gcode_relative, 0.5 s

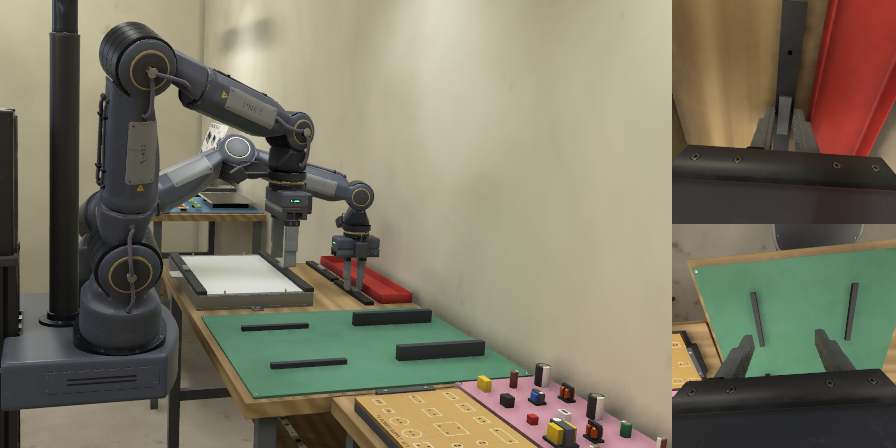R 338 -201 186, 0 0 -100, 1 100 0, 72. L 655 229 19, 0 0 -100, 100 -1 0, 21. Base. Camera -70 -1522 465, 35 92 -15, 94 -35 6

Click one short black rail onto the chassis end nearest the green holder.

T2 G91 G1 X0.0 Y0.2 Z4.0 A0.0 B0.0 C0.0 S0.0
